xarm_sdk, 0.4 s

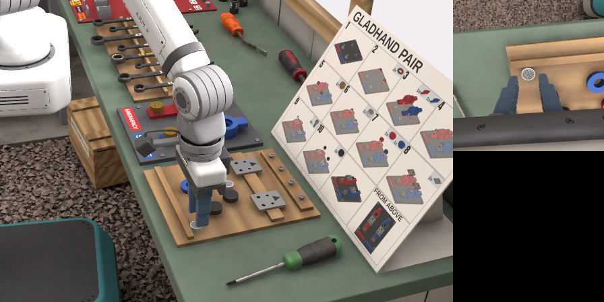R 366 -588 44, 1 0 -100, -15 99 -1, 27. Base. Camera 193 -1447 775, 20 80 -57, 98 -20 5
arm.set_servo_cartesian([365.9, -588.2, 43.5, -179.7, 0.3, -171.5])
arm.set_gripper_position(208)
base.move(0.0, 0.0, 0.0)

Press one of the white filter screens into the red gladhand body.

arm.set_servo_cartesian([364.6, -588.4, 35.6, -179.7, 0.3, -171.6])
base.move(0.2, 0.0, 0.0)
